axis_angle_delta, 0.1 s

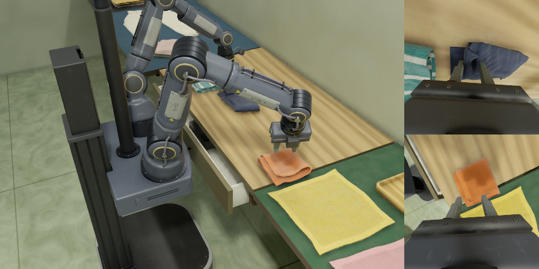R 396 -367 269, 13 35 -93, 94 -35 0, 45. L 489 195 173, 5 -25 -97, 17 -95 26, 36. Base. Camera -194 -1171 1032, 30 75 -59, 92 -39 -4

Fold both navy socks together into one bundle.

right position: 0.0 0.0 0.0
left position: -0.2 1.2 1.7
base: 0.0 0.0 0.0
